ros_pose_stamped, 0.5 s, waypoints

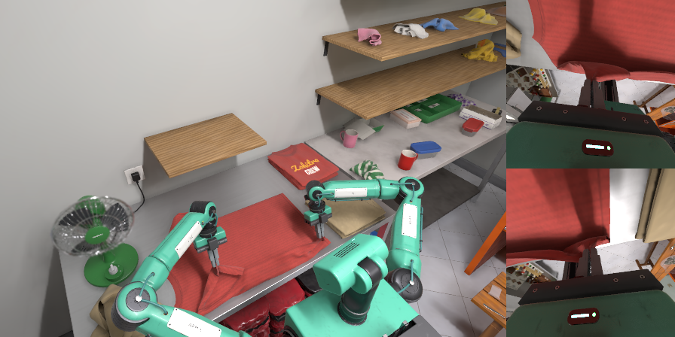R 442 -226 917, -35 0 -94, 0 -100 1, 3. L 469 245 997, -37 1 -93, 0 -100 -1, 3. Base. Camera -213 467 1974, 69 -38 -61, -48 -88 1
right_pose: {position: {x: 0.4418, y: -0.2264, z: 0.9166}, orientation: {x: 0.984, y: -0.002, z: -0.178, w: 0.002}}
right_gripper: {position: 0.0031}
left_pose: {position: {x: 0.4685, y: 0.2447, z: 0.9971}, orientation: {x: -0.982, y: 0.001, z: 0.190, w: 0.004}}
left_gripper: {position: 0.0029}
base: {forward: 0.0000, left: 0.0000, turn_left: 0.000}

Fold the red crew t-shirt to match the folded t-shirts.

right_pose: {position: {x: 0.4503, y: -0.2275, z: 0.9074}, orientation: {x: 0.976, y: -0.003, z: -0.216, w: 0.004}}
right_gripper: {position: 0.0013}
left_pose: {position: {x: 0.5005, y: 0.2454, z: 0.9661}, orientation: {x: -0.974, y: 0.001, z: 0.225, w: 0.005}}
left_gripper: {position: 0.0019}
base: {forward: 0.0002, left: 0.0000, turn_left: 0.000}
